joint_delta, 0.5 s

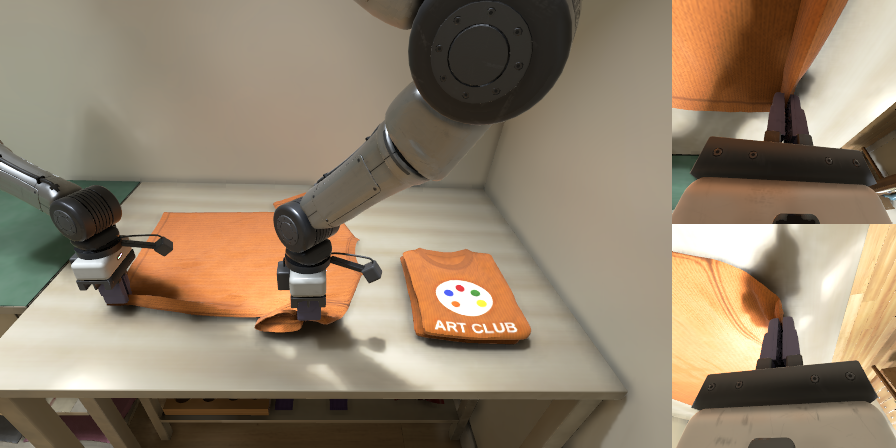R joints 6 68 -86 110 18 -47 -46, 93 -384 844, -7 -5 -100, -85 -53 9, 3. L joints -14 12 -80 91 -8 -75 24, -28 -38 808, -7 -5 -100, -85 -53 9, 4. Torso joints 667. Base. Camera -249 -606 1308, 73 38 -57, 48 -88 3

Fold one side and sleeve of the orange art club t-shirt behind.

R559496508555596395451497 L510522517540558495470499 B500500500
